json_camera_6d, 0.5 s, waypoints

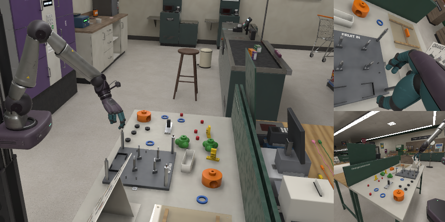R -254 65 1591, -4 92 40, 74 30 -60, 57, tips 15 11 124, 24 83 125, 6 83 125, -10 40 66, -22 40 59. Base. Camera 964, 4 -91 -40
{"arm": {"position": [-0.254, 0.065, 1.591], "rotation": [0.673, -0.270, 0.689, 0.738, 0.298, -0.605], "gripper": 0.057, "thumb": [0.015, 0.011, 0.124], "index": [0.024, 0.083, 0.125], "middle": [0.006, 0.083, 0.125], "ring": [-0.010, 0.040, 0.066], "little": [-0.022, 0.040, 0.059]}, "base": [0.000, 0.000, 0.000]}

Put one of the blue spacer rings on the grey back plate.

{"arm": {"position": [-0.179, 0.102, 1.739], "rotation": [0.138, -0.395, 0.908, 0.990, 0.086, -0.113], "gripper": 0.058, "thumb": [0.015, 0.010, 0.124], "index": [0.024, 0.083, 0.125], "middle": [0.006, 0.083, 0.125], "ring": [-0.010, 0.041, 0.066], "little": [-0.021, 0.039, 0.059]}, "base": [0.000, 0.000, 0.000]}
